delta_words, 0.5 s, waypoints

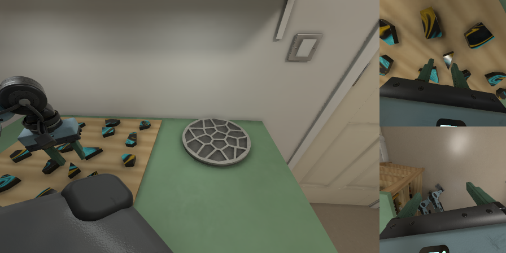R 459 280 -254, -1 100 0, 34 0 -94, 110. L -362 351 294, 1 100 -1, -90 0 -43, 44. Base. Head 40 38. Camera 422, 0 61 79, 100 0 0

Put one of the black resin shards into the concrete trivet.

R right 0 L left 7 down 25 near 9 tipaway 0 B500500500
